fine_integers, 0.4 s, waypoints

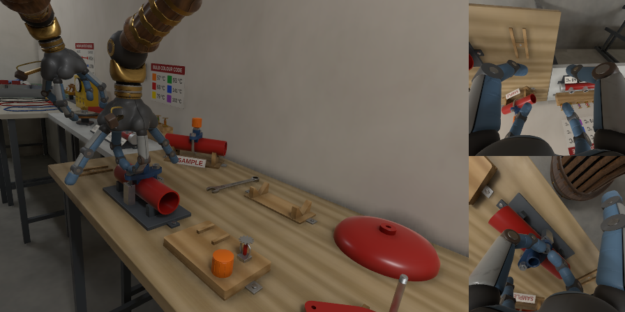R 489 43 979, -1 0 -100, -6 100 0, 11, tips 0 -15 162, 132 0 169, 0 15 162, -135 0 167. L 500 406 1087, 39 15 -91, -70 69 -19, 110, tips 0 65 179, 64 0 179, 0 -65 179, -65 0 178. Base. Camera 199 -593 1238, 69 67 -29, 71 -69 9
48932,4320,97929,929,-31351,49,1057,0,-1492,16235,13161,4,16876,39,1525,16204,-13474,-15,16663,49959,40553,108668,-10965,24770,-326,10963,0,6465,17876,6439,23,17855,-3,-6458,17857,-6458,32,17846,0,0,0

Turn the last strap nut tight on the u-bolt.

49043,4516,97886,-11771,-29091,67,0,0,-854,15814,12185,4,17405,-58,549,15605,-12299,-16,17327,49948,40556,108663,-10962,24767,-314,11017,0,6442,17875,6454,23,17856,-3,-6493,17861,-6494,32,17851,-12,-2,-1
